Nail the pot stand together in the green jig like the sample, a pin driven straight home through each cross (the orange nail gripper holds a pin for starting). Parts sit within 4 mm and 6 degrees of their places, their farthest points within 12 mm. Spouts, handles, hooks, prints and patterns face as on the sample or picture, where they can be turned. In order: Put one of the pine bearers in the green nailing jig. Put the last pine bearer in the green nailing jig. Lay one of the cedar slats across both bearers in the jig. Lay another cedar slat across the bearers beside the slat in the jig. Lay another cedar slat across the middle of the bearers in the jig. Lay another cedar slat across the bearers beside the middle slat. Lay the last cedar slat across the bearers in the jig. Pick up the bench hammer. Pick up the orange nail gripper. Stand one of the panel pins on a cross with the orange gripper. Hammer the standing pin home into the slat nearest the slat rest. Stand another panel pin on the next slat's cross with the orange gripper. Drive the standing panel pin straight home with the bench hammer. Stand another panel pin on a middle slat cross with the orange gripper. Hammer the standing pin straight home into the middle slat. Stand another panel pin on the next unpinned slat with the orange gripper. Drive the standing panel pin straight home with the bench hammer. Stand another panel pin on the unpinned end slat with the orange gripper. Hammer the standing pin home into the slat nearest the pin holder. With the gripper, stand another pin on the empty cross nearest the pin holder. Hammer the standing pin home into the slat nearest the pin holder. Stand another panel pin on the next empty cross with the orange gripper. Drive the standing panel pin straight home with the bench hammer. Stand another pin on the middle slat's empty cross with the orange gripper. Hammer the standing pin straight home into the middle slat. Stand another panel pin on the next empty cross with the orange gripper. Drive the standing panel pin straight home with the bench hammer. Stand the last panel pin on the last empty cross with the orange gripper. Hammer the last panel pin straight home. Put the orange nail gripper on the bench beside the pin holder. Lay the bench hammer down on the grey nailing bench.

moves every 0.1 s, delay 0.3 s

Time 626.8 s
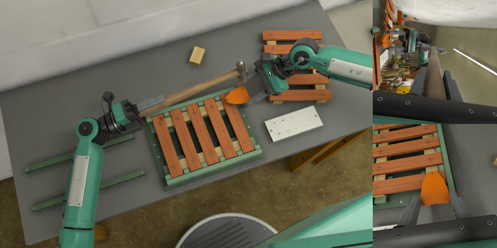C570 R545748365437574478466498594055e662690335 L490711346591473532474404492032e434733235

L516433503507500480500e517510507
L494533495498501510500e495496499
L483577491492500521500e485491493
L492492497501500496500e501501499
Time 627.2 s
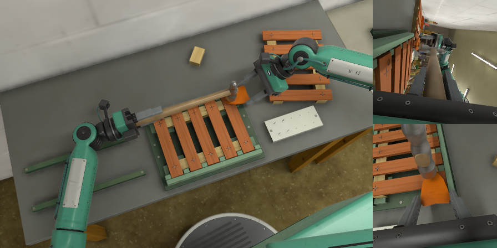C570 R544748365437575478466499594055e662690335 L487725346594487533488401497032e429731234

L505444501506500482500e511507504
L498475497503500492500e504503500
L491517494498500503500e498499496
L491515496499500503500e498498499
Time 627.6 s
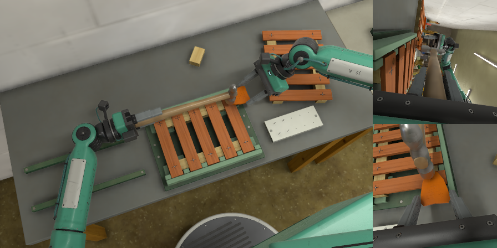C570 R545748365437575478466499594055e662690335 L485730345594493532494400498032e428730233

Le504502501
Le505504501
Le504503501
Le504503502
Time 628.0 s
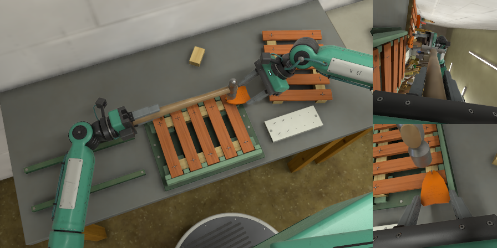C570 R545748365437575478466499594055e662690335 L484727344594492532492400497032e427729233

Le504503502
Le504503502
L504486501502500494500e508504504
L511465506504500488500e514507510
